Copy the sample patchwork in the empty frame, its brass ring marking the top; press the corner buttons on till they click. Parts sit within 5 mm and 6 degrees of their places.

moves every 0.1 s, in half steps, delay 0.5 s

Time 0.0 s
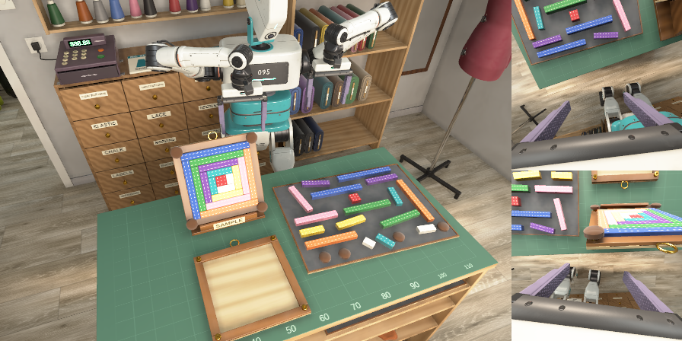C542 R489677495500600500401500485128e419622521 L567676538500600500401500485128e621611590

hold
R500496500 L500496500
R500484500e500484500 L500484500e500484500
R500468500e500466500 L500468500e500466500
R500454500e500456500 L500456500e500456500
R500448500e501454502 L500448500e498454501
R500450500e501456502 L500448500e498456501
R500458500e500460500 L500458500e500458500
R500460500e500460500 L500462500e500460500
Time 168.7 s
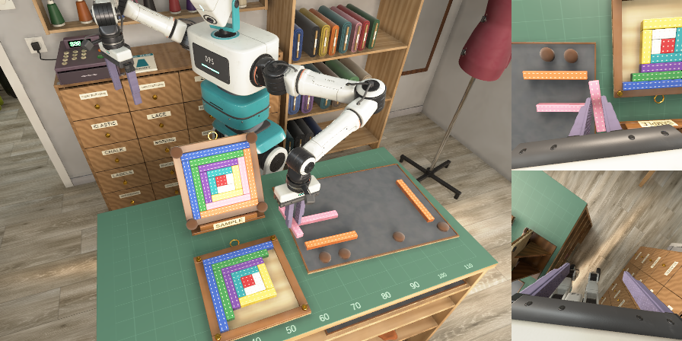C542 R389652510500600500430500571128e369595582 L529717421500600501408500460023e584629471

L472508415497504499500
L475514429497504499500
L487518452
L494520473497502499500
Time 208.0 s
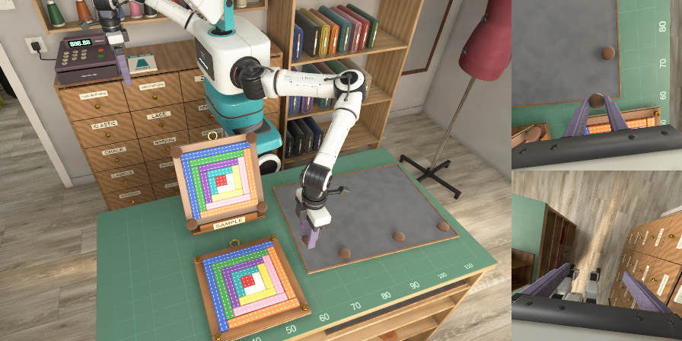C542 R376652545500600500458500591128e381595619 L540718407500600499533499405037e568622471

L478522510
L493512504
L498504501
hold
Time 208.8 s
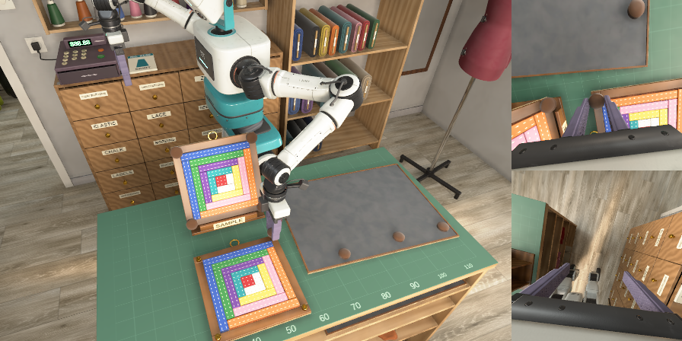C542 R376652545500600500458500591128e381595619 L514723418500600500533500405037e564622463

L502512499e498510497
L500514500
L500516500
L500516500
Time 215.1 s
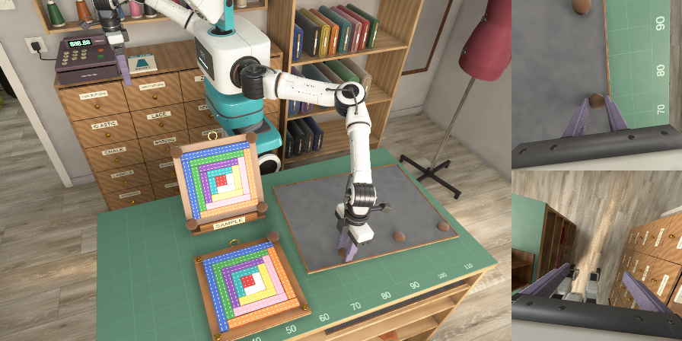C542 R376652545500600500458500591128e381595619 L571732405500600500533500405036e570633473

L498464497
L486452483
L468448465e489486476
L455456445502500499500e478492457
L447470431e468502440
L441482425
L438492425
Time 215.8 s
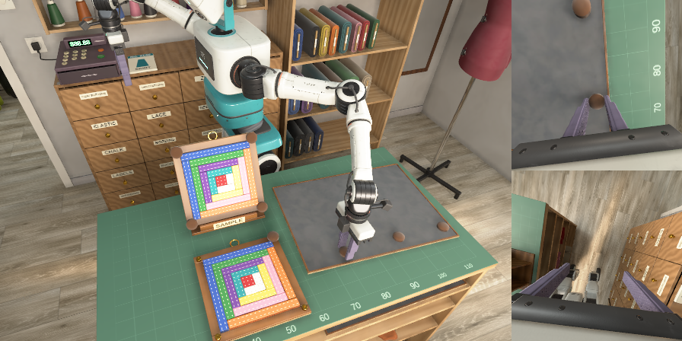C542 R376652545500600500458500591128e381595619 L571729405500600499533500405036e570630474

L440498424
L439500422
L439500422
L440504424
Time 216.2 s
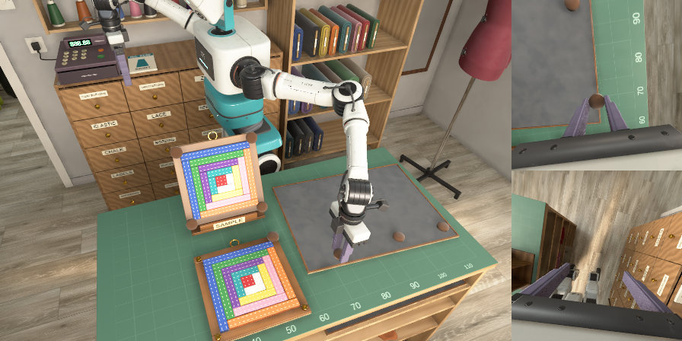C542 R376652545500600500458500591128e381595619 L562719394500600500533500405036e566629465

L448510433
L454516443
L471520461
L486520480
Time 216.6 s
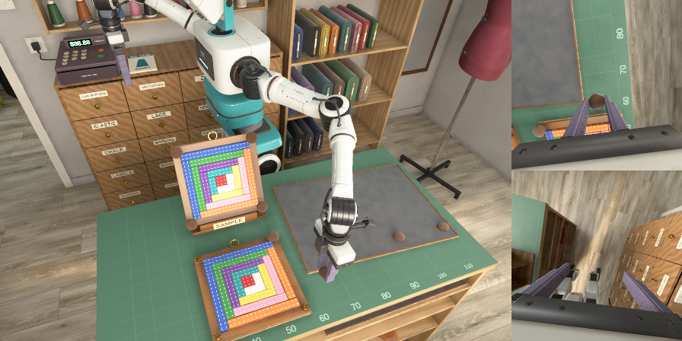C542 R376652545500600500458500591128e381595619 L548718377500600501533501405036e554631449

L497514490
hold
hold
hold
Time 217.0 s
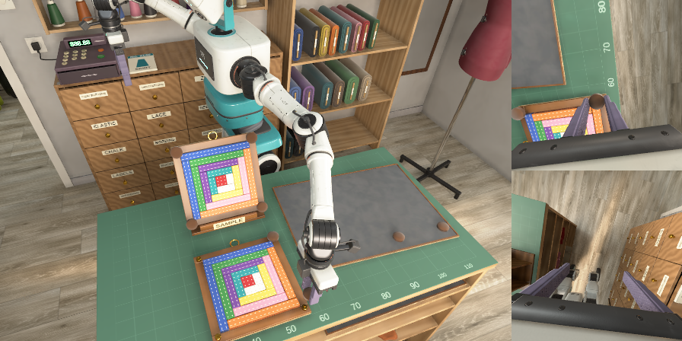C542 R376652545500600500458500591128e381595619 L536720362500600501533501406036e535636435

L500508500
L500516500
L500518500
L502514499
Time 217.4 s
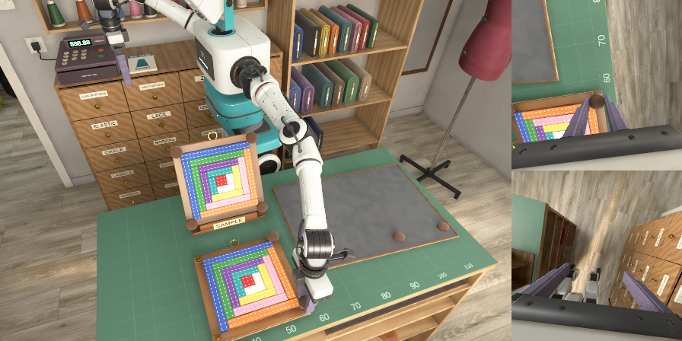C542 R376652545500600500458500591128e381595619 L534723359500600500533500405036e528638432

L502512499
L500514500
L500516500
L500518500
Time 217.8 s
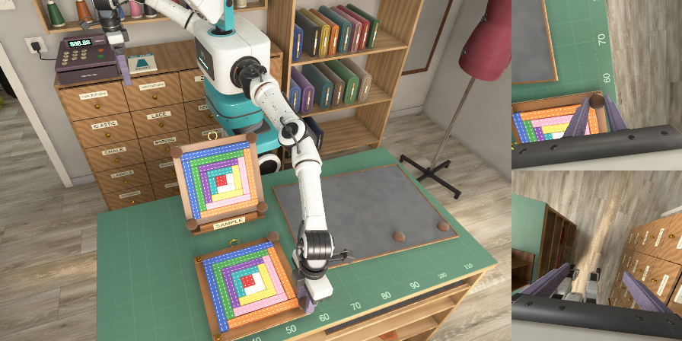C542 R376652545500600500458500591128e381595619 L534724359500600500533500405036e528638432

L500518500500500500500
hold
hold
hold
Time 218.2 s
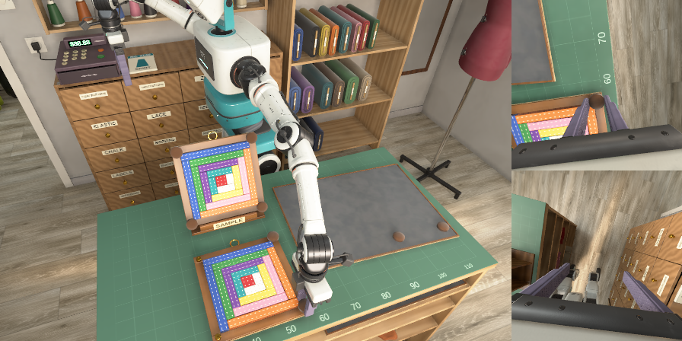C542 R376652545500600500458500591128e381595619 L534727359500600500533500405036e525640431

L500508500
L500498500
L500496500
hold
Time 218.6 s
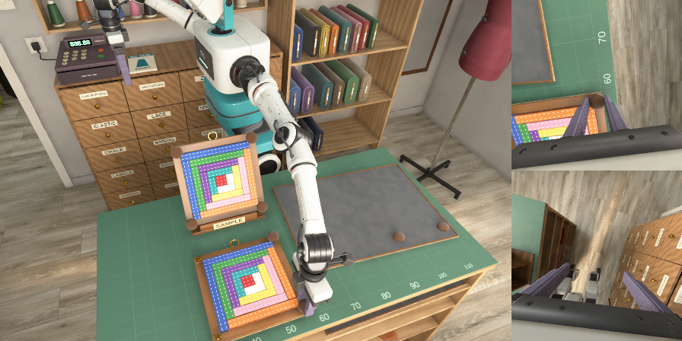C542 R376652546500600499458501591128e381595619 L534727359499600499533499406036e525640431

hold
hold
L500496500500500500510
hold
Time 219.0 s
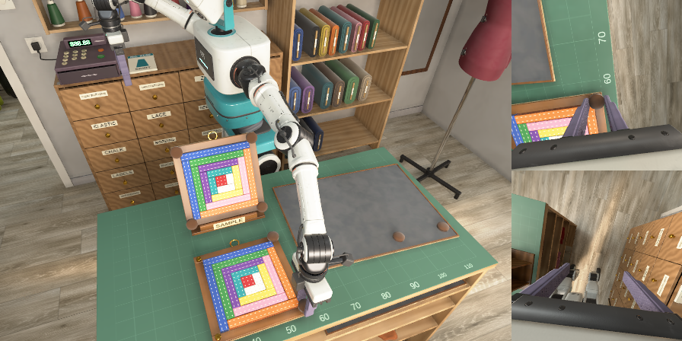C542 R376652545500600500458500591128e381595619 L534727359500600500533500406036e526639431

hold
hold
hold
hold
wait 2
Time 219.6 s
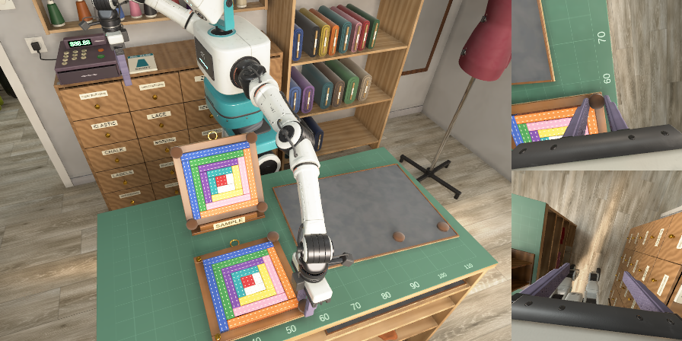C542 R376652545500600500458500591128e381595619 L534727359500600499533500406036e527639431

L502482503502500499504
L510464510
L533456525
L555458540e588484544
L570468550e588490553
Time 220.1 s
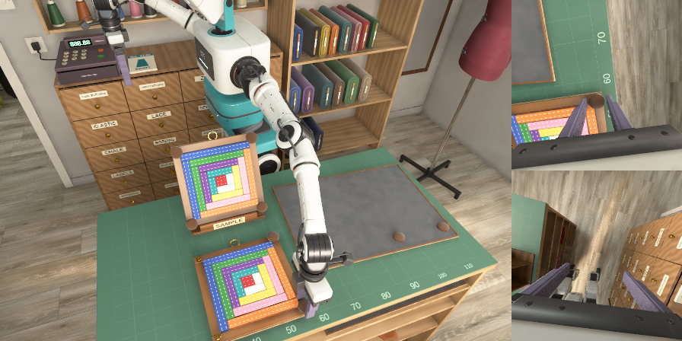C542 R376652545500600500458500591128e381595619 L534727359500600499533500406046e527639431

L577480557e581492557
L580492560
L580498560
L580500560
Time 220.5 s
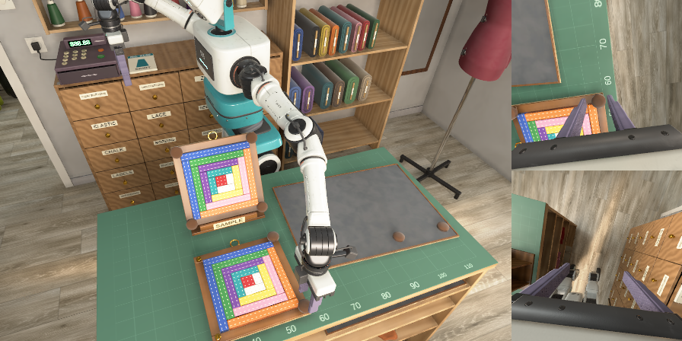C542 R376652545500600500458500591128e381595619 L538720362500600500533500406050e534636435

L580500560
L583500561e541498555
L583500561e536500551
L580500560e532504551
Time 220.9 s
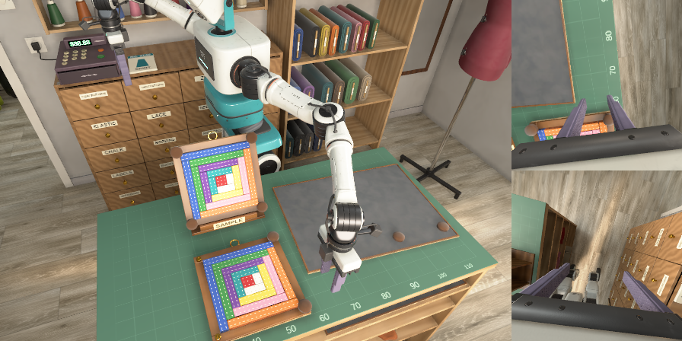C542 R376652545500600500458500591128e381595619 L554715374500600500533500406050e552634447

L579500558e526500545
L580500560e522498543
L583498561e519502542
L582500559
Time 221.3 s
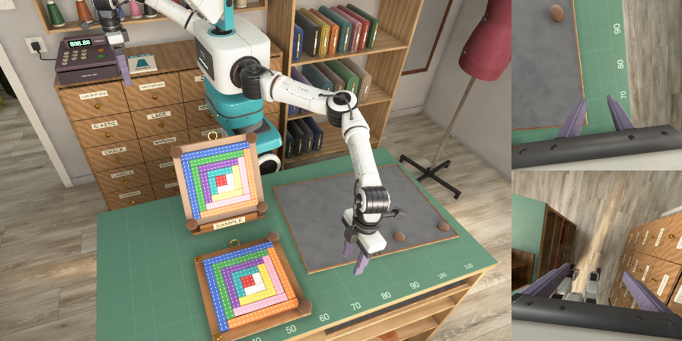C542 R376652545500600500458500591128e381595619 L570715385500600500533500406050e563632460

L580502560
L580508560
L578516556
L567526549
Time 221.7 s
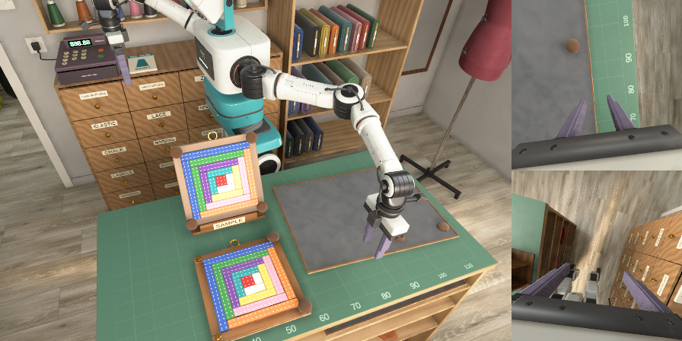C542 R376652545500600500458500591128e381595619 L590715400500600500533500405050e569632470

L552534539
L533536525
L515530510
L505516501
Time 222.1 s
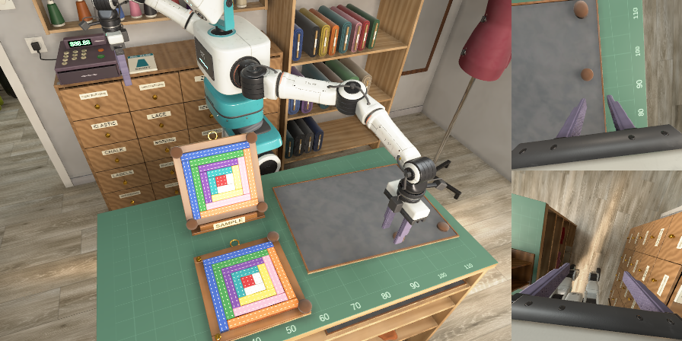C542 R376652545500600500458500591128e381595619 L608716413500600500533500406050e572634478

hold
hold
L500500500
L500502500
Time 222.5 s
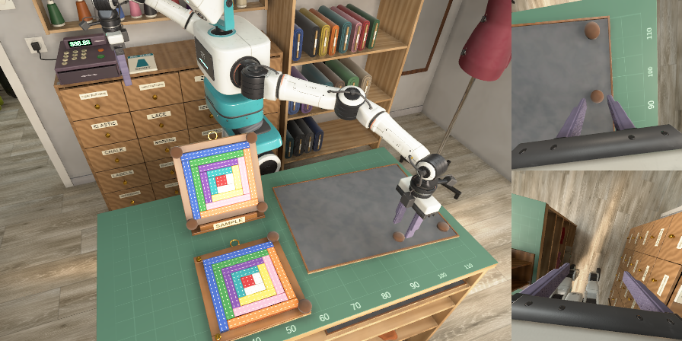C542 R376652545500600500458500591128e381595619 L619722422500600500533500406050e572639478

L496512498
L492524493
L493530495
L497526499
L500518500
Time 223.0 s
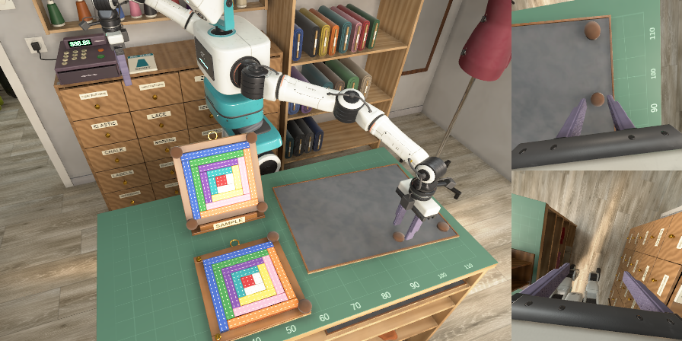C542 R376652545500600500458500591128e381595619 L620725422500600500533500406050e572641477

L500512500
hold
hold
L500500500500500500460
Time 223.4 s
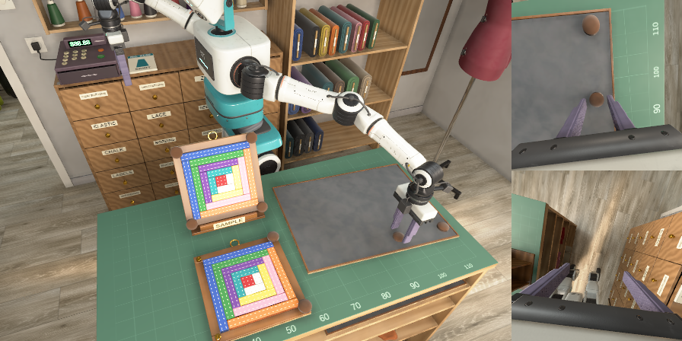C542 R376652545500600500458500591128e381595619 L619729421500600500533500406050e571643476

L500500500500500500460
L500500500500500500460
hold
L500500500500500500460
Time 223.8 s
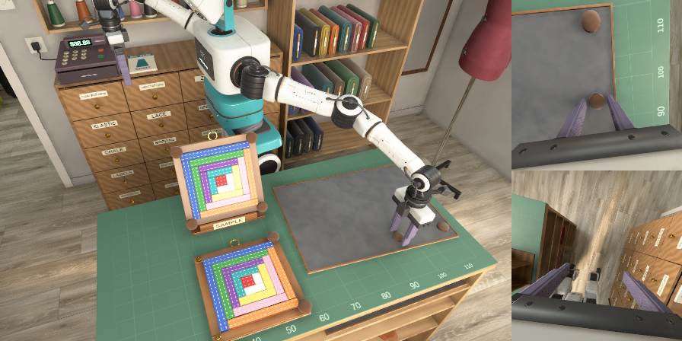C542 R376652545500600500458500591128e381595619 L619732422500600500533500406050e571645476

L500500500500500500490
L500500500500500500490
L500500500500500500490
hold
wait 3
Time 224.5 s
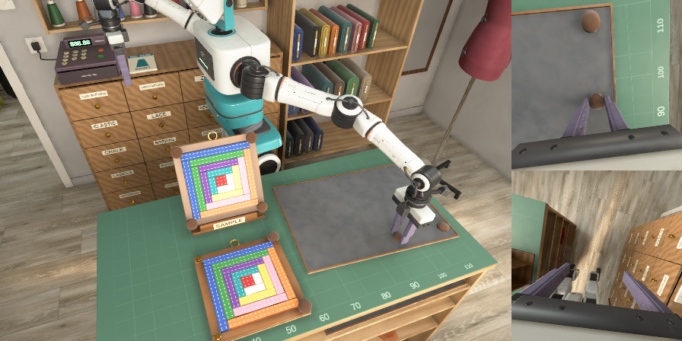C542 R376652545500600500458500591128e381595619 L619732422500600500533500406036e571645476

L499480498
L495460499
L472448495498496501500
L443446489499494503500
L417454480501492502500e510456533
L401470476501490502500e506468527
L392486477499488503500
L391494479499488503500
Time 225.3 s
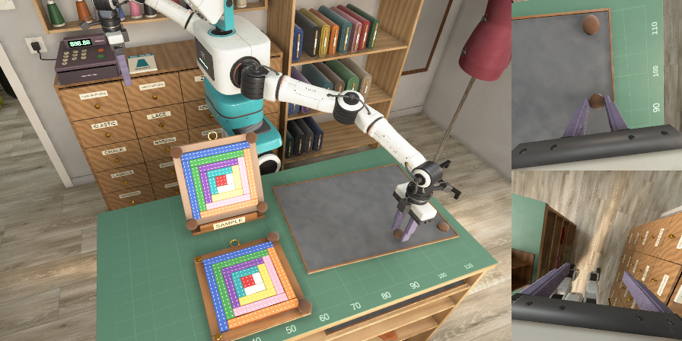C542 R376652545500600500458500591128e381595619 L618726421501600500533500406036e572642477

L390498478501488502500
L390500478501488502500
L390500478501488502500e494490481
L391500479499488503500
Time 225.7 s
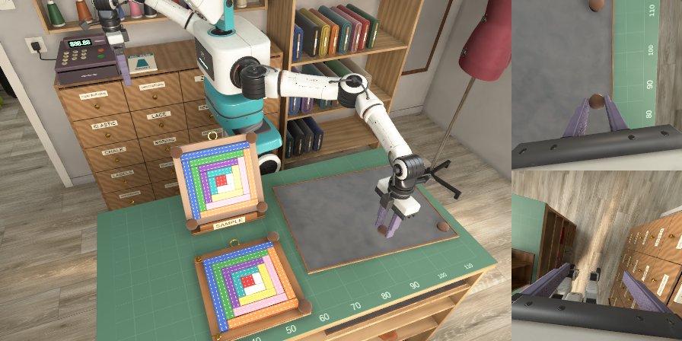C542 R376652545500600500458500591128e381595619 L599718417501600500540500408036e574632485

L392500481500488500500
L391500482500488500500
L388500481501488502500e484498461
L391500482499488503500e481506455
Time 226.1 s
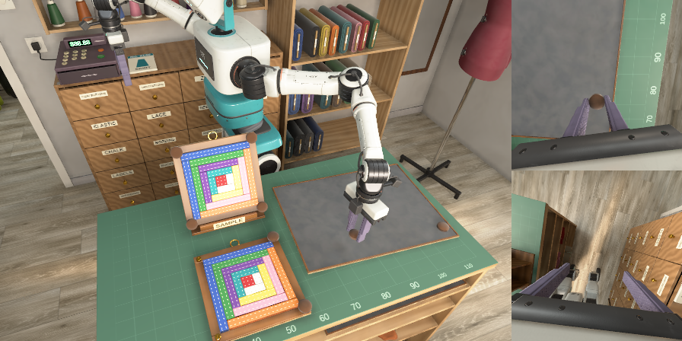C542 R376652545500600500458500591128e381595619 L575717412500600500548500412036e574626484

L391500482499488503500e477502451
L390498485500488500500e470502443
L391500486500488500500e466506441
L391500486500488500500e464512442
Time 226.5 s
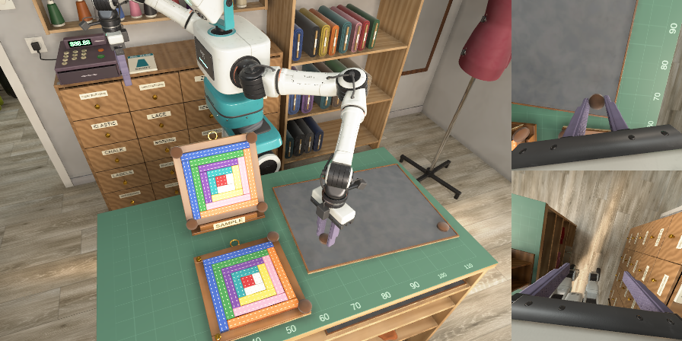C542 R376652545500600500458500591128e381595619 L551717408501600500556500417036e571624477

L391500486501488502500
L391500486499488503500
L391500486498488501500
L390498489500490500500
